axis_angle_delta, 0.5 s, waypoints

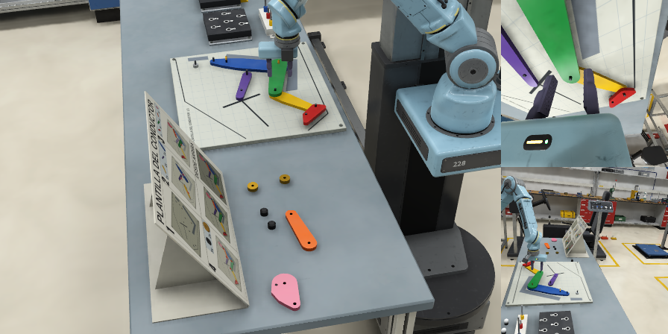R -230 -382 73, -2 0 -100, 21 98 0, 43. Base. Camera 1344 -707 1061, -76 10 -64, 17 98 -5

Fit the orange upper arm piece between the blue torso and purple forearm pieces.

position: 20.5 -3.1 -0.1; rotation: 0.03 -0.07 1.00 8.8; gripper: 4.2
base: 0.0 0.0 0.0
